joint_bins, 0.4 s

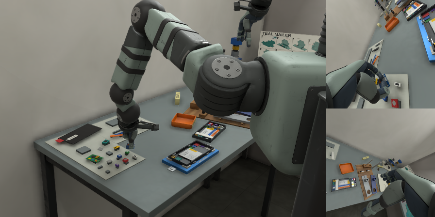R joints 142 -3 57 75 61 -23 -11, 562 12 403, 0 0 -100, 100 0 0, 81, tips 13 -10 103, 18 89 104, 3 90 105, -11 90 102. L joints 118 26 -26 109 -35 27 -38, 460 391 51, 4 1 -100, -100 1 -4, 3, tips 14 -27 90, 16 -47 92, 5 -37 54, -8 -35 49. Torso joints 822. Base. Camera -569 402 618, 92 -10 -38, -9 -99 5

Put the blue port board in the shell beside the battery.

128 128 128 128 128 128 128 255 128 128 128 128 128 128 128 128 128 128 128 128 123 131 119 122 88 99 70 0 128 128 128 128 128 128 128 128 128 128 128 128 128 128 128 128
